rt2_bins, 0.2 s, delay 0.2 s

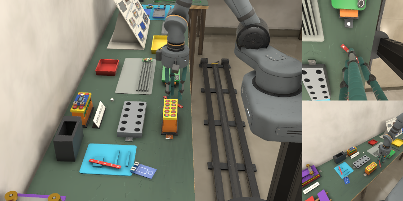R 385 -175 32, 0 1 -100, -71 -70 0, 34. Base. Camera 388 1011 762, 6 -84 -54, -100 -7 0

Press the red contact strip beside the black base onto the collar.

0 127 128 124 128 128 128 186 128 128 128
